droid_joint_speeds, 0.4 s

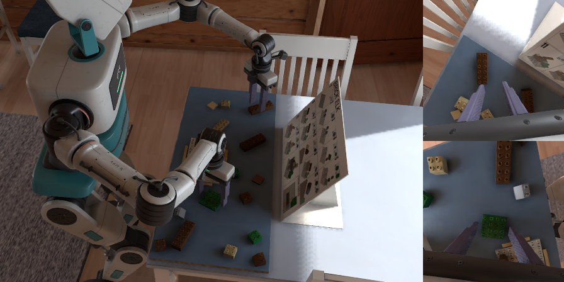R joints 87 40 -103 108 -97 77 11, 423 -158 40, 0 0 -100, -85 52 0, 78. L joints 91 32 -100 68 -86 81 -109, 578 231 85, 0 0 -100, 58 -82 0, 45. Torso joints 302. Base. Camera 438 -1028 1224, -1 68 -73, 100 3 1

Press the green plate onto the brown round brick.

[-0.02, -0.03, -0.06, -0.04, -0.03, -0.07, -0.02, 0.39, 0.00, 0.00, 0.00, 0.00, 0.00, 0.00, 0.00, 0.65, 0.002, 0.000, 0.000, 0.000]
